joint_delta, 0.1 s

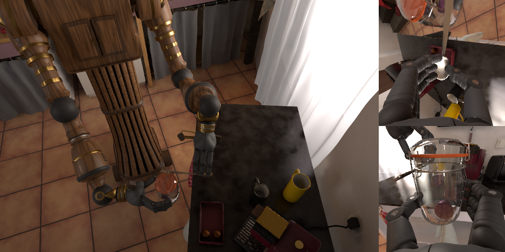R joints 43 -9 21 94 -67 -32, 686 98 1000, 28 96 -1, 96 -28 6, 74, tips 0 -49 145, 23 44 146, 0 42 146, -23 40 146. L joints 23 11 97 27 -86 -21, 675 236 1065, 53 -29 -80, -72 34 -60, 14, tips 0 15 144, 23 -9 144, 0 -17 147, -23 -15 146. Torso joints 907. Camera 1067 69 1870, -58 18 -79, 32 95 -2

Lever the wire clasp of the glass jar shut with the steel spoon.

R486499529491502515485t500525497i500483498m500484498r500485498 L482532548529475529487t500489495i500500500m500509497r500508497
